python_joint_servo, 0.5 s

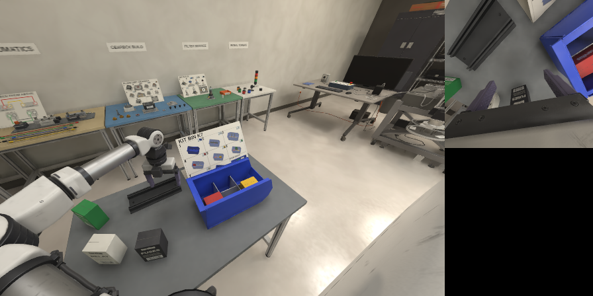R joints -49 100 89 103 78 91 -29, 731 -25 196, -4 1 -100, -43 -90 1, 100. Torso joints 679. Base. Head -28 36. Camera 247 -41 686, 71 -38 -59, -47 -88 0
arm.servo_j([-0.852, 1.741, 1.554, 1.793, 1.370, 1.580, -0.501])
arm.gripper.move(0.100)
torso.move(0.679)
base.move(0.000, 0.000, 0.000)
head.move(-0.489, 0.629)

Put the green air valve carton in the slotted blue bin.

arm.servo_j([-0.995, 1.705, 1.578, 1.613, 1.428, 1.581, -0.030])
